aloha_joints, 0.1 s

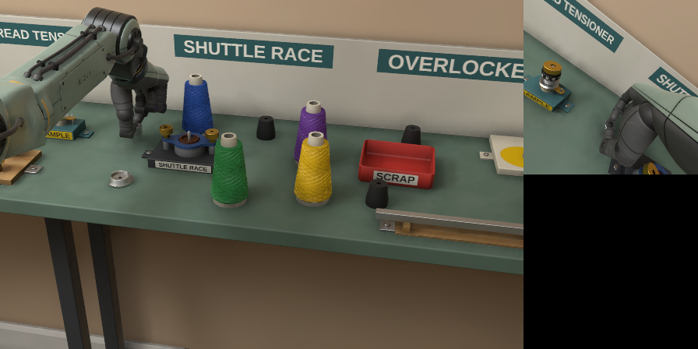R joints -15 10 86 8 -55 -8, 633 192 23, 5 7 -100, 93 36 7, 9, tips 23 36 129, 24 74 131, 8 54 76, -14 52 67. Torso joints 687. Camera -157 -558 546, 74 45 -50, 53 -85 1
[-0.256, 0.170, 1.495, 0.136, -0.961, -0.132, 0.08, 0.023, 0.036, 0.129, 0.024, 0.074, 0.131, 0.008, 0.054, 0.076, -0.014, 0.052, 0.067, 0.687]

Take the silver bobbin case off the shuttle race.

[-0.252, 0.168, 1.461, 0.143, -0.921, -0.142, 0.00, 0.023, 0.044, 0.125, 0.026, 0.065, 0.126, 0.008, 0.054, 0.076, -0.014, 0.052, 0.067, 0.687]
